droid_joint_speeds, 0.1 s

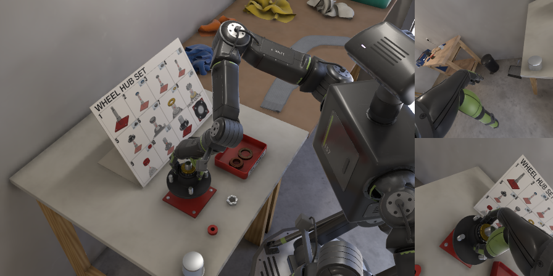R joints 113 22 -110 109 -106 92 -60, 478 -91 112, -1 -1 -100, 82 -57 0, 49, tips 16 15 125, 24 79 125, 6 79 125, -10 43 56, -22 42 51. L joints 50 73 -11 122 77 -101 34, 400 362 224, 0 0 -100, -100 0 0, 96, tips 15 12 123, 21 -106 124, 4 -106 125, -13 -107 122, -28 -104 102. Torso joints 337. Base. Camera 539 612 989, -11 -68 -72, -99 16 0

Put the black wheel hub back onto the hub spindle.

[0.00, 0.00, 0.00, 0.00, 0.00, 0.00, 0.00, 0.64, 0.000, 0.000, 0.000, 0.000, 0.000, 0.000, 0.000, 0.000, 0.000, 0.000, 0.000, 0.000, 0.000, 0.000, 0.000, 0.00, 0.00, 0.00, 0.00, 0.00, 0.00, 0.00, 0.00, 0.000, 0.000, 0.000, 0.000, 0.000, 0.000, 0.000, 0.000, 0.000, 0.000, 0.000, 0.000, 0.000, 0.000, 0.000, 0.000, 0.000, 0.000, 0.00]
